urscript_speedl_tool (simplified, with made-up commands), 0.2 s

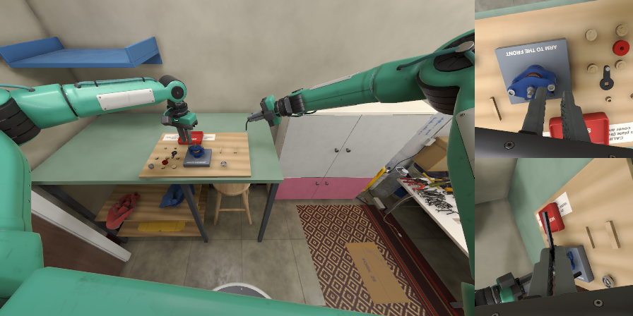R 59 359 620, -82 50 30, 47 87 -16, 4. L -212 406 528, 0 100 0, -95 0 31, 18. Camera 536, 0 70 72, 100 0 0

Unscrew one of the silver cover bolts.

right: speedl(in_tool([0.000, 0.000, 0.000, 0.00, 0.00, 0.00]), a=5)
right: rq_move(255)
left: speedl(in_tool([0.000, -0.007, 0.000, 0.01, 0.01, 0.11]), a=5)
left: rq_move(214)
